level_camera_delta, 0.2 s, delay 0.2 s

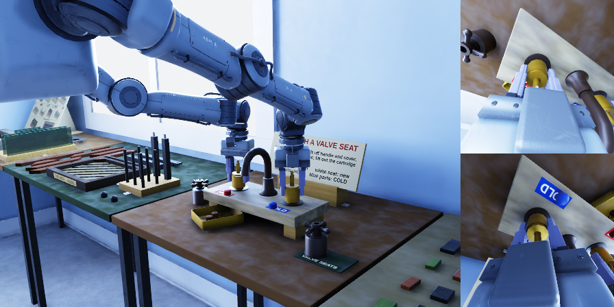R 159 389 1184, 0 100 0, -100 0 9, 41. L 12 389 1333, -1 100 0, 91 0 -43, 41. Base. Camera 496, -1 23 97, 100 4 0

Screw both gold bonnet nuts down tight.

R500500500500559500489 L501500501500559500489 B500500500
